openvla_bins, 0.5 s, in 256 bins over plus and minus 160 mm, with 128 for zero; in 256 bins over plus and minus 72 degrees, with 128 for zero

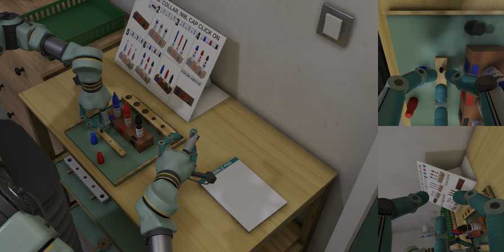R -5 35 1157, 27 -58 77, -53 58 62, 39, tips 0 -28 146, 24 14 147, -24 14 147. L -274 -9 1395, -1 69 72, 32 -68 66, 14, tips 0 15 147, 13 -7 147, -13 -7 147. Base. Camera 1065, 1 -69 -72

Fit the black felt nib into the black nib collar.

128 128 128 128 128 128 71 128 128 128 128 128 128 128 128 128 128 136 136 128 128 128 26 128 128 128 128 128 128 128 128 128 128 128 128
